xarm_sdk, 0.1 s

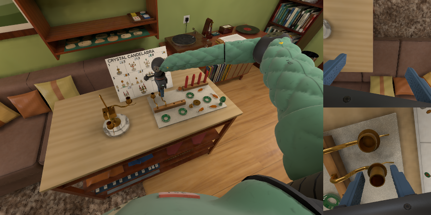R 779 -146 72, -6 -1 -100, 98 17 -6, 48. L 539 597 556, 0 0 -100, 0 100 0, 110. Base. Head -9 50. Camera 138 -66 706, 63 -8 -78, -16 -99 -3
right.set_servo_cartesian([779.1, -145.7, 72.2, -176.5, 0.1, 99.8])
right.set_gripper_position(372)
left.set_servo_cartesian([538.7, 597.2, 556.2, 180.0, -0.1, -179.9])
left.set_gripper_position(850)
base.move(0.0, 0.0, 0.0)
head.move(-9.3, 50.1)

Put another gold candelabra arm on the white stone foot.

right.set_servo_cartesian([778.9, -144.9, 72.4, -176.3, 0.0, 99.8])
right.set_gripper_position(63)
left.set_servo_cartesian([536.9, 599.8, 557.1, 180.0, -0.1, -179.7])
